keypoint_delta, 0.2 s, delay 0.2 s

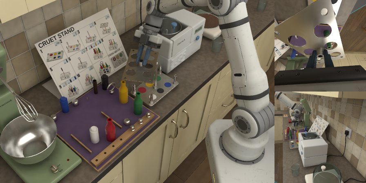R 28 798 984, -27 85 -46, 86 -1 -51, 19. Base. Camera 1011, 1 70 71, 100 -1 0

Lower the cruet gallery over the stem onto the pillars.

R550489512493501520453502530 B500500500
